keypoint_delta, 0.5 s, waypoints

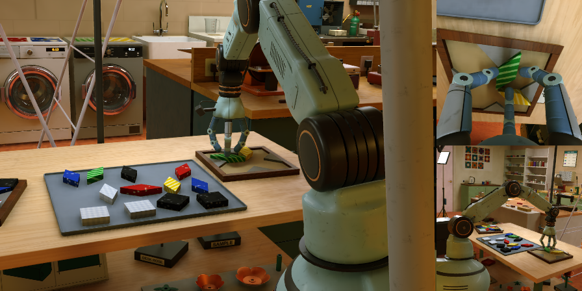R 42 419 1377, 1 100 -1, 3 1 100, 42, tips 0 -29 147, 25 14 147, -25 14 146. Base. Camera 1314, 1 29 96, 100 -4 0

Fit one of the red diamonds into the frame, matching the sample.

R456470448502500490499500511t500495500i504503500m495503500 B500500500
